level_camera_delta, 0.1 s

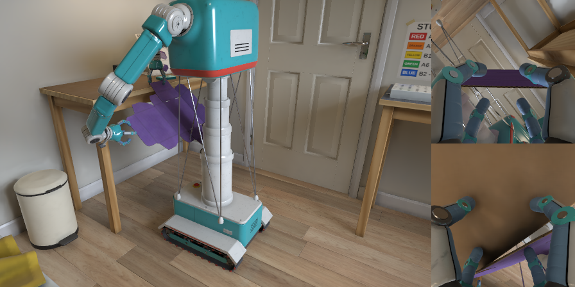R -345 319 1731, -2 100 1, 82 2 -57, 90, tips 0 -52 123, 50 0 123, 0 51 124, -50 0 123. L -421 488 1330, 47 28 84, -88 11 46, 57, tips 0 35 123, 35 0 123, 0 -35 123, -35 0 123. Base. Camera 1133, 0 38 92, 100 0 0

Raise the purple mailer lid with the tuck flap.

R502510502501500498499t500500500i499500501r504500502 L505499506502501499490t500495500i495500500m500505500r505500500 B500500500
